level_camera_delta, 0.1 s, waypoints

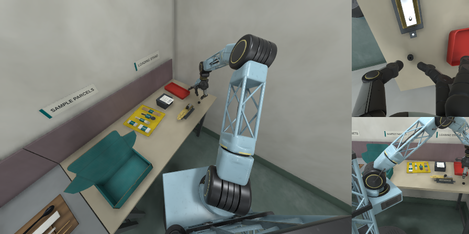R 221 712 844, -1 100 1, -59 -1 81, 35, tips 0 -30 176, 30 122 160, 0 28 178, -30 122 159. Camera 818, 0 77 64, 100 0 0

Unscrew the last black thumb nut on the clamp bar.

R485490485499565500501t500499500i500502498m500501500r500503497
